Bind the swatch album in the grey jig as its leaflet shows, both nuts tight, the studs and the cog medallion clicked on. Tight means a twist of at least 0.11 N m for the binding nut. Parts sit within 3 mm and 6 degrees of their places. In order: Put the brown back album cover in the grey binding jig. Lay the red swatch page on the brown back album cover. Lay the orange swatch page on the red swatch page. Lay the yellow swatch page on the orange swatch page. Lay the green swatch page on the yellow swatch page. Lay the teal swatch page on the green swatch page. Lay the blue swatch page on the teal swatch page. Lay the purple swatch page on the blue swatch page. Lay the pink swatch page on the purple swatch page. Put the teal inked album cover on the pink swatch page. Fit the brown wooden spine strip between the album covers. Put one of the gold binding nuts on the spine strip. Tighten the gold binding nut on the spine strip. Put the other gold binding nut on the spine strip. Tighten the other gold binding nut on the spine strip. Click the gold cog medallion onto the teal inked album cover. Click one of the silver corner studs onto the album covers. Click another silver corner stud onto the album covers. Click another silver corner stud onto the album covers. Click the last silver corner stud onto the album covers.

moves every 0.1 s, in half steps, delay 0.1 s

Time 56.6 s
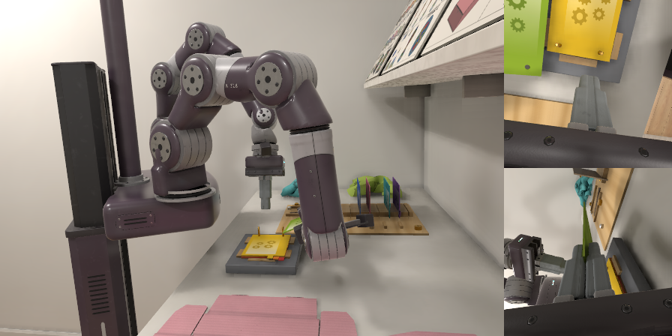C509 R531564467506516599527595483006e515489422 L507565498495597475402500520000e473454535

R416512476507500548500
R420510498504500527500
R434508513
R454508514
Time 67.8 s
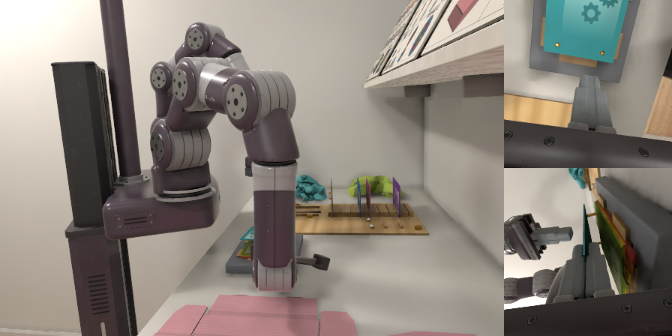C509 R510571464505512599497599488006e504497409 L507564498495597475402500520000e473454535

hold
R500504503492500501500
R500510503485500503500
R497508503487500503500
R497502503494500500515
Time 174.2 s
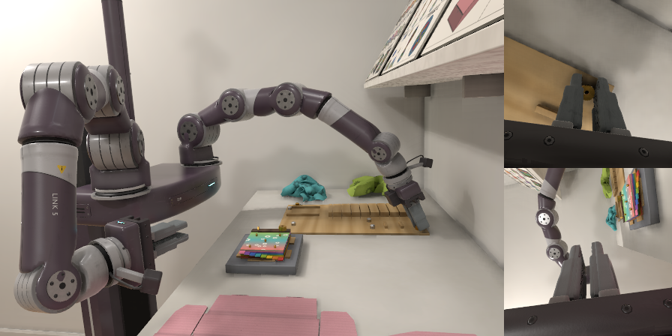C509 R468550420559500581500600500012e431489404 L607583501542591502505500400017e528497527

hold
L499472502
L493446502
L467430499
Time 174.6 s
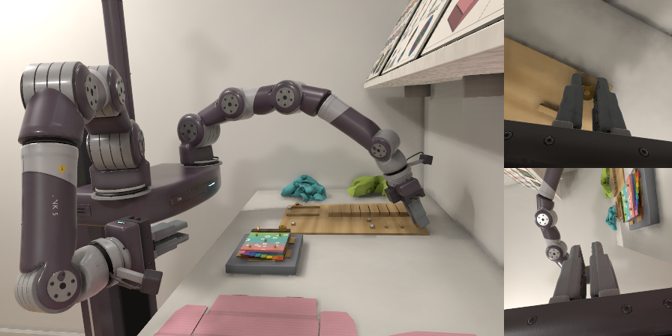C509 R468550420559500581500600500012e431489404 L607578501543590502505500400017e527492528

L436434496
L406454491
L381480489
L373494490
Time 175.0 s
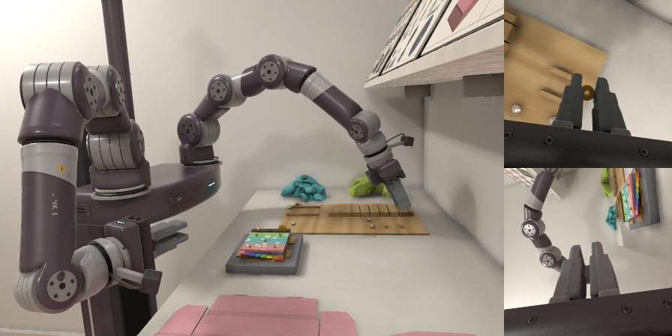C509 R468550420559500581500600500012e431490404 L592568500543590502505500400017e519478527

L373496490
L373496490
L371498489
L371498489
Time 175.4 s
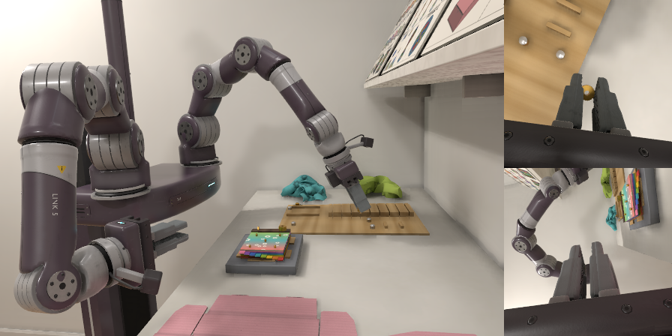C509 R468550420559500581500600500012e431490404 L565567497543590502505500400017e504466526

L371496489
L373496490
L373498490
L373498490
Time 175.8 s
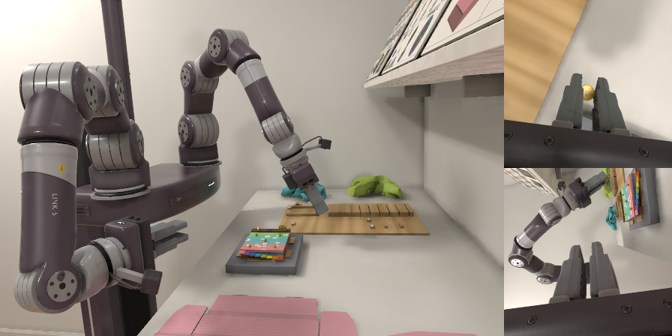C509 R468550420559500581500600500012e431490404 L535567493543590502505500400017e485459526

L374496488
L377496488
L384498489
L407500493
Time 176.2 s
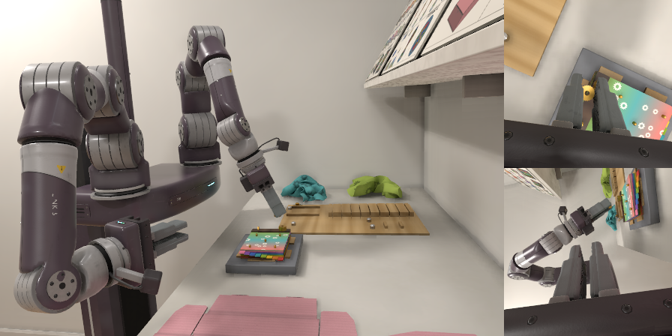C509 R468550420559500581500600500012e431490404 L509566490543590502505500400017e471457527

L431500495
L457504498
L474506499
L487508500500500500500
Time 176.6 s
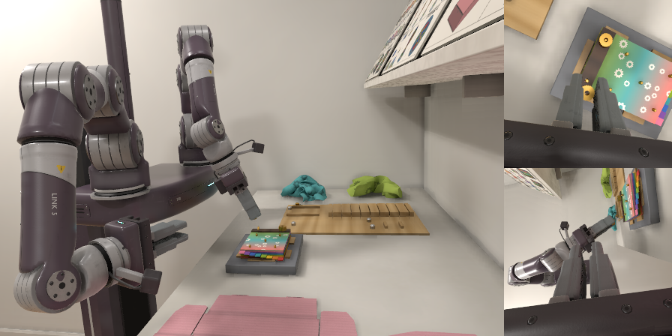C509 R468550420559500581500600500012e431489404 L499566489542591502505500400017e467457526

L494508500
hold
hold
hold
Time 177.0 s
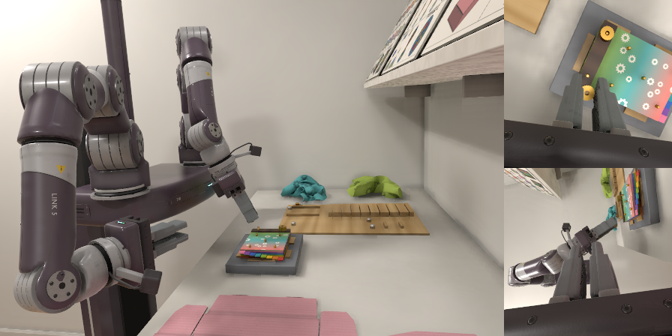C509 R468550420559500581500600500012e431489404 L498568489542591502505500400017e466457525

L515506504
L527512505
L526512503
L514510502
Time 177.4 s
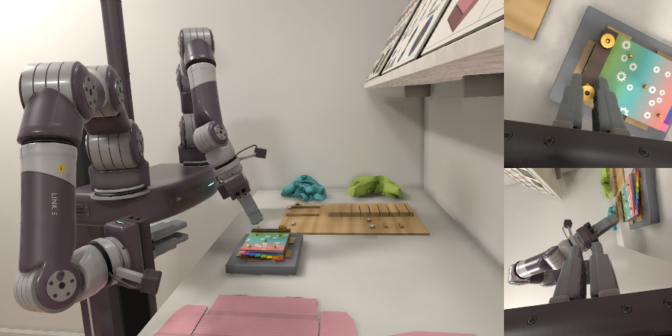C509 R468550420559500581500600500012e431489404 L502569489542591503505500400017e468458525

L503510503
L500510503
hold
hold
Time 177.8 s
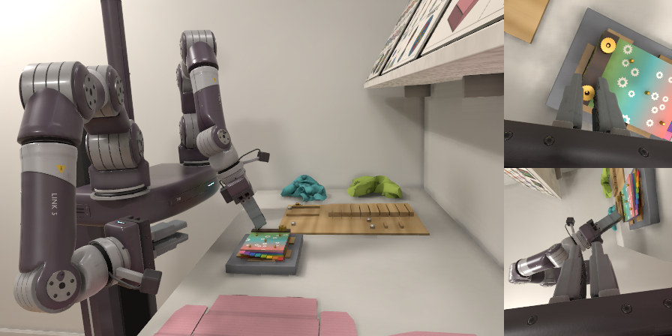C509 R468550420559500581500600500012e431489404 L503572489542591503505500400017e469460523

L499498502
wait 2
L500500503
L500502503
hold
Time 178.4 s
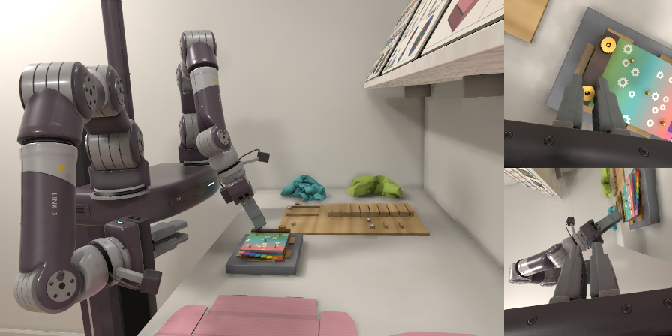C509 R468550420559500581500600500012e431489404 L503572489542591502505500400017e469460523

L499500502500500500515
hold
hold
hold
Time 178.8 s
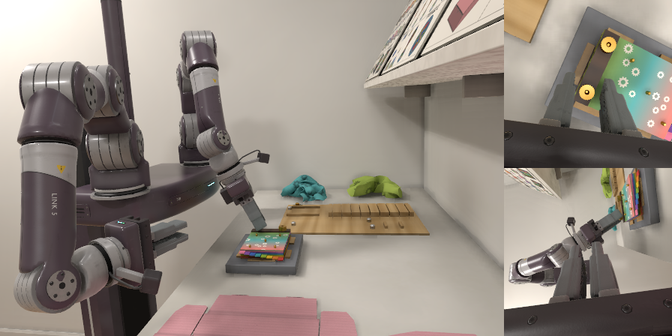C509 R468550420559500581500600500012e431489404 L503572489542591502505500400032e469461523

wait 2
L500498503494480500500
L499498504490460502500
L498500506488446505500
L499500504486440504500
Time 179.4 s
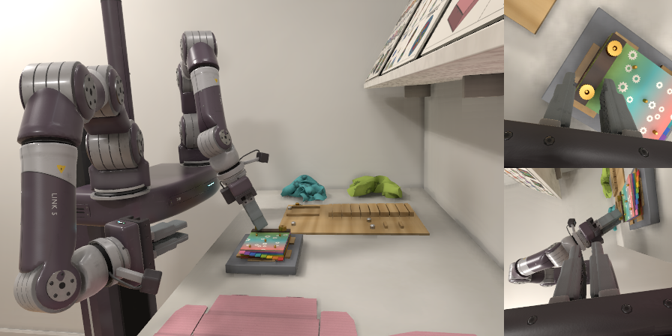C509 R468550420559500581500600500012e431489404 L503572490540591506524496403032e470461522

L499500504486438504500
L496498505486438504500
L496498505486438504500
L496500505486438504500
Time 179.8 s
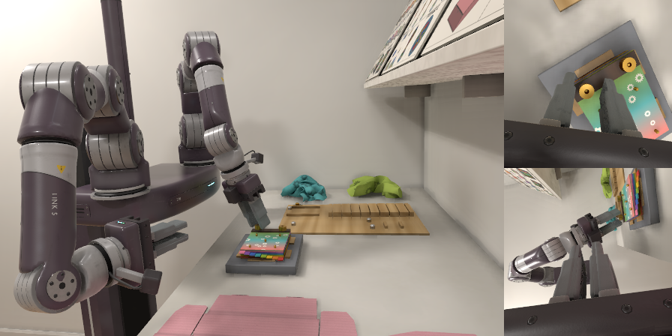C509 R468550420559500581500600500012e431489404 L502572490533594514565488425032e471461521

L497500503486438504500
L497498503486438504500
L496498502487438503500
L496500502487436503500
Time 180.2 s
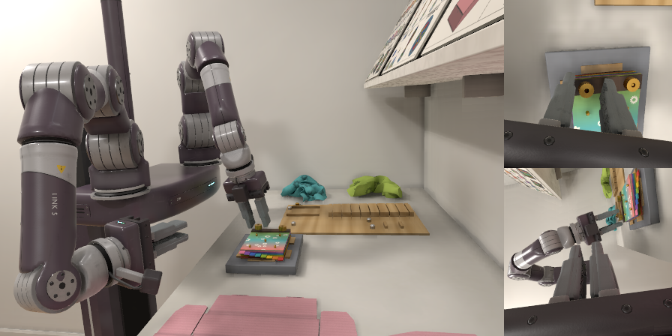C509 R468550420559500581500600500012e431489404 L502572490522596517594484470032e474462521

L497500503486436501500
L497498503487438500500
L496498502489438501500
L496500502487438503500
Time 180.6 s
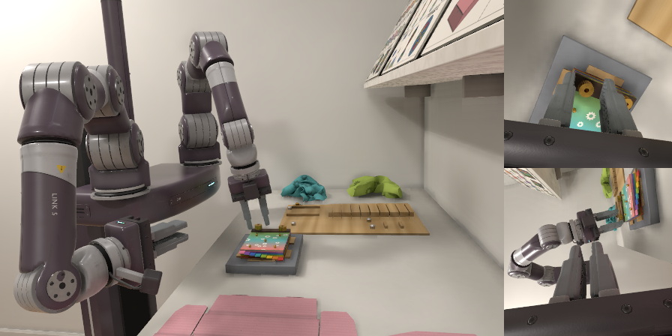C509 R468550420559500581500600500012e431489404 L501572490513598516597484518032e476462521

L497500500487438503500
L497498500487438503500
L497498500489438501500
L497498500489436501500
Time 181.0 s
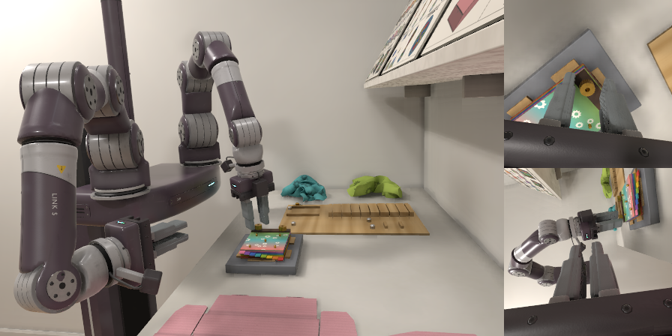C509 R468550420559500581500600500012e431489404 L501572490505599511578489561032e478461523

L497498500490436499500
L499500502490438499500
L500500500491438498500
L500500500493436499500
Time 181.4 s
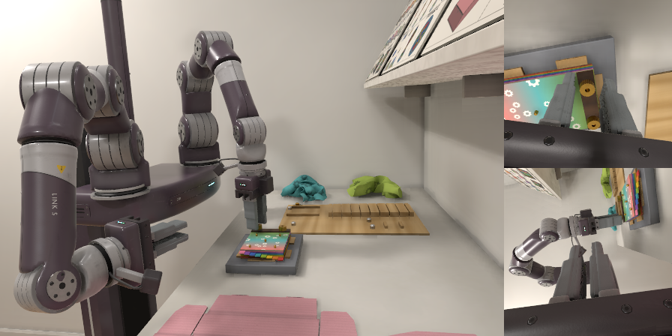C509 R468550420559500581500600500012e431489404 L501573490501600506542494591032e479461525

L498500499493436499500
L499500502493438499500
L499498502494438500500
L499498502496436499500
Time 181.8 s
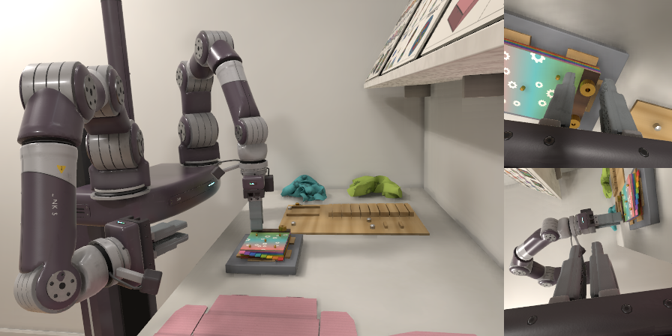C509 R468550420559500581500600500012e431489404 L501573489500600501501499600032e479461526

L500500500496436499500
L500500500496436499500
L502498501496438499500
L500498503498438499500
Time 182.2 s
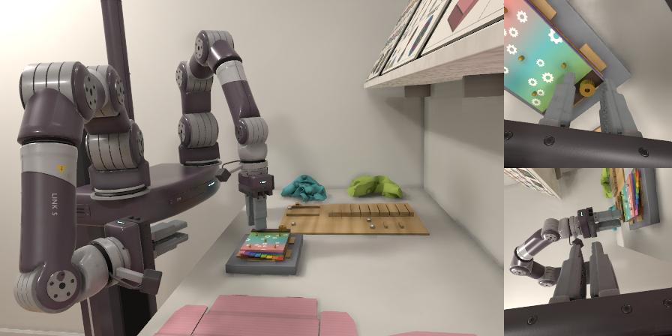C509 R468550420559500581500600500012e431489404 L501573489500600499455501589032e479460527

L500500503498436499500
L499500502498436499500
L499500502499434502500
L500500503499436502500e499504502
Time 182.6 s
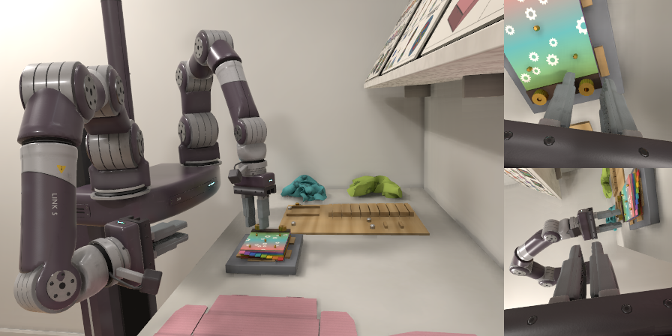C509 R468550420559500581500600500012e431489404 L501573489501600498419502558032e479460527

L500500503502436501500
L500498503502436501500
L499498502502436501500
L500500503502438501500
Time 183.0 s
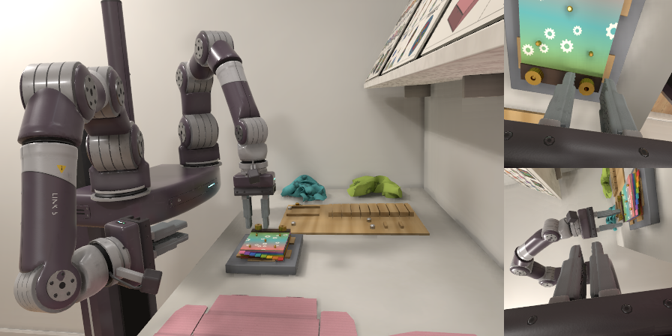C509 R468550420559500581500600500012e431490404 L501573489501600499401501514032e479461527

L500500503502444501500
L500500503500452500500
L499498502500472500500
L499498502500490500500
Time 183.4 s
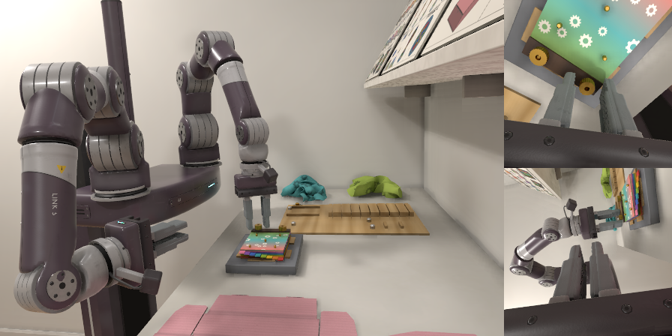C509 R468550420559500581500600500012e431490404 L501573489500600500403500475032e480461527

hold
hold
L500500503
L503502503500500500468
hold
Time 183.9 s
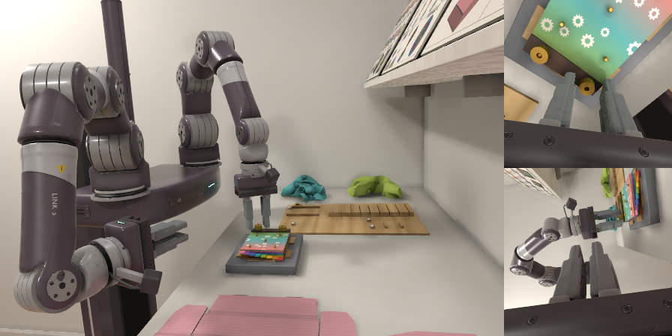C509 R468550420559500581500600500012e431490404 L501573489500600500404500474018e480461526

hold
hold
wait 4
L500500503500550500500
L500500503500598500500
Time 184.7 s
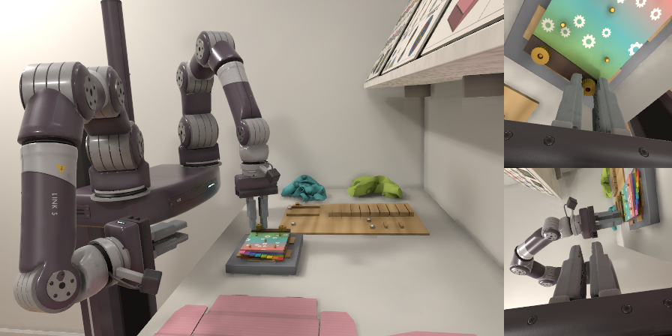C509 R468550420559500581500600500012e431490404 L501573489500600500401500488017e480461526

L500500503500616500500
L500500503499620502500
L500500503499618502500
L500500503500620500500
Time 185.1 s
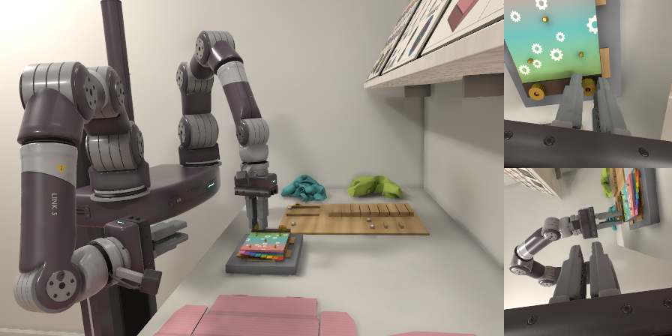C509 R468550420559500581500600500012e431490404 L501574489500600500420500560017e480461526

L500500503500620500500
L500500503500620500500
L502500501500618500500
L502500501502618501500
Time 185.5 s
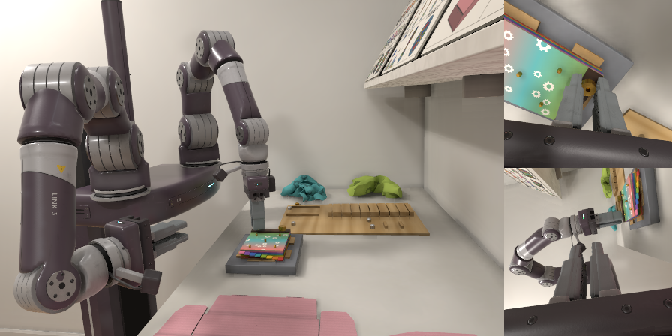C509 R468550420559500581500600500012e431490404 L501574489500600500496500600017e480461526

L502500501502620501500
L502500501500618500500
L502500501499618502500
L502500501499620502500
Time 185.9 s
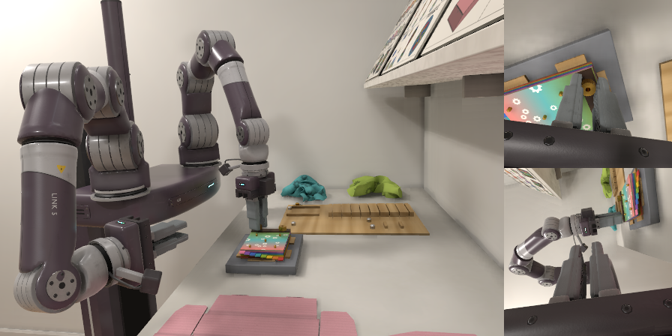C509 R468550420559500581500600500012e431490404 L501574489500600500581500558017e480461526

L502500501500620500500
L502500501498618499500
L502500501498620499500
L500500500500620500500
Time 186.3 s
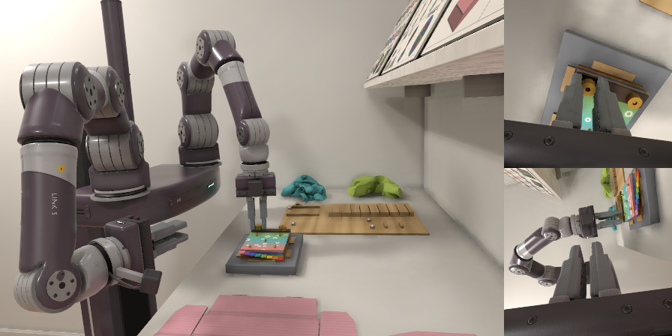C509 R468550420559500581500600500012e431490404 L501574489500600500599500485017e480461525

L500500500500620500500
L500500500499620502500
L500500503499620502500
L500500503499622502500
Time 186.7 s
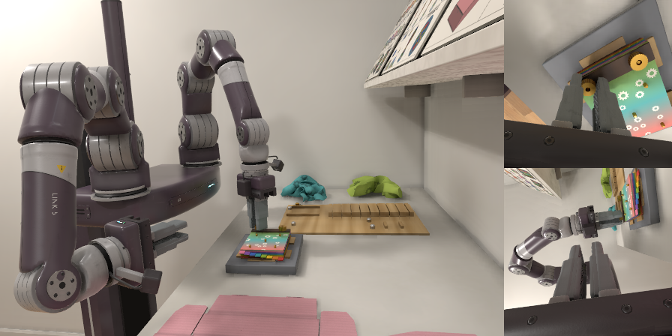C509 R468550420559500581500600500012e431490404 L501574489500600500540500408017e481460525

L499500502500618500500
L499500502500620500500
L500500503499618502500
L500500503499614502500
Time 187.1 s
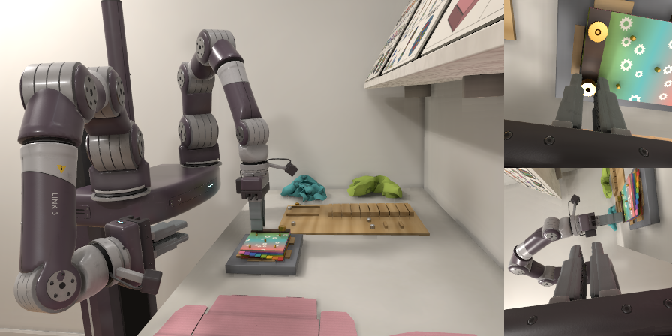C509 R468550420559500581500600500012e431490404 L501574489500600500465500406017e480460525

L500500503499572502500
hold
L499500502498504499500
hold
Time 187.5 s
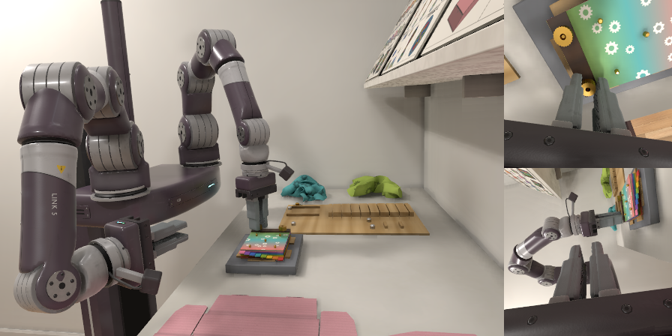C509 R468550420559500581500600500012e431490404 L501574489500600500429500430017e481460525

hold
L499500502500500500514
L499500502500500500507
hold
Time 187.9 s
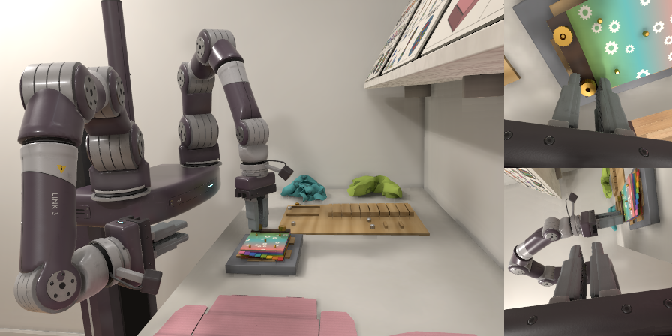C509 R468550420559500581500600500012e431490404 L501574489500600500429500430031e480460525

L502498501
L502498501500492500500
L500498503500452500500
L499498502500410500500
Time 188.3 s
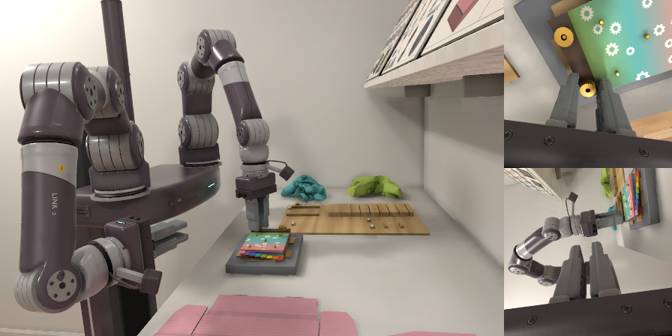C509 R468550420559500581500600500012e431490404 L501574489500600500439500420024e481460525

L499498502500390500500
L499500502500388500500
L499500504501386498500
L500498503501386498500
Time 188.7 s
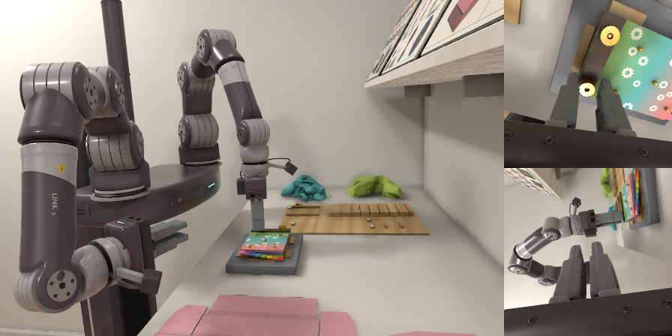C509 R468550420559500581500600500012e431490404 L501574489500600500508500400024e481460525

L499498502500388500500
L499500502500386500500
L500500503501386498500
L500498503501386498500
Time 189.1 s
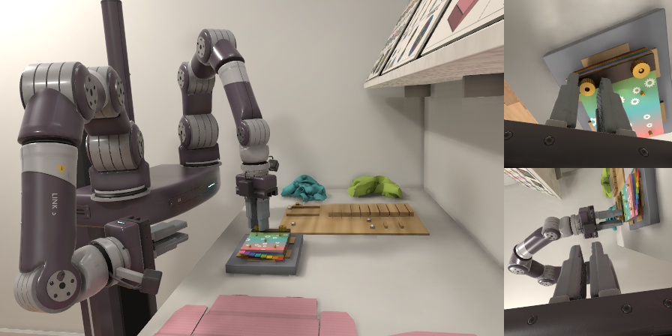C509 R468550420559500581500600500012e431490404 L502574489500600500585500448024e481460525

L499498502500386500500
L499498502498386499500
L499500502500386500500
L497498503500386500500
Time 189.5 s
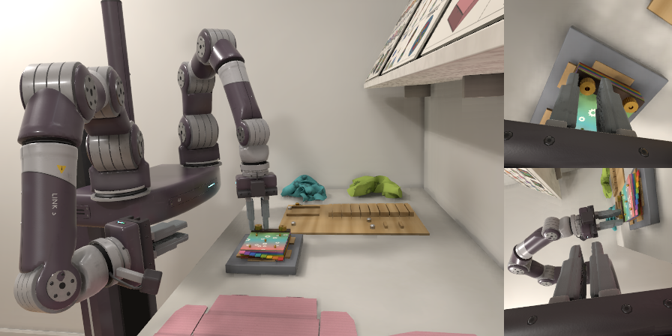C509 R468550420559500581500600500012e431490404 L501574489500600500598500519024e481460525

L500498503500386500500
L500498503500386500500
L499500502500388500500
L499500502501386498500
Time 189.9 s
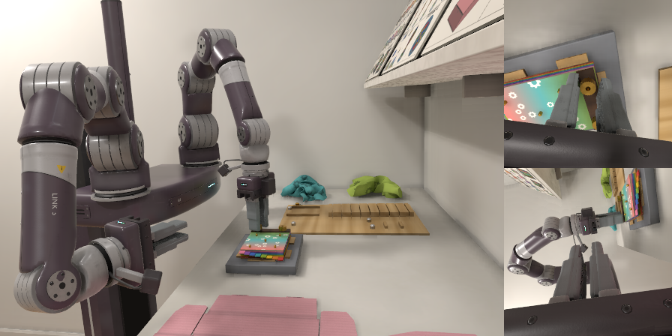C509 R468550420559500581500600500012e431490404 L501574489500600500541500591024e481460524

L499498502501386498500
L500498503498386499500
L499498504498386499500
L497498503500388500500
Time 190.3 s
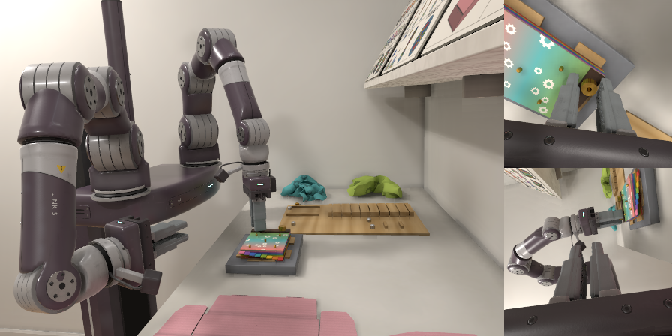C509 R468550420559500581500600500012e431490404 L502574489500600500459500591024e481460525

L499498502500386500500
L500500500500386500500
Re501500498 L500500503501386498500e496504505
L500498503501396498500
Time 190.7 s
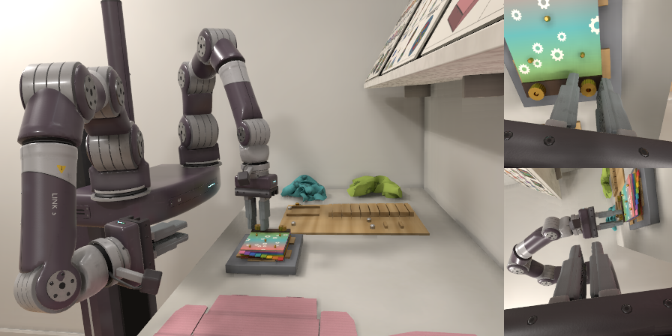C509 R468550420559500581500600500012e431490404 L502574489500600500405499530024e481460525

L499498502498434499500
L499498502498476499476
hold
hold
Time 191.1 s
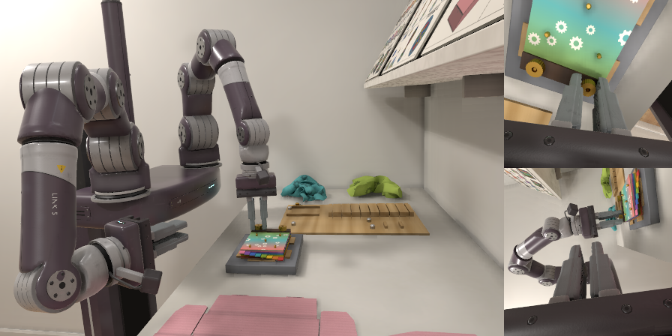C509 R468550420559500581500600500012e431489404 L501574489500600500400500500017e481460525

hold
L500498503500508500500
L500498503500548500500
L499498502500590500500
L499498502500610500500
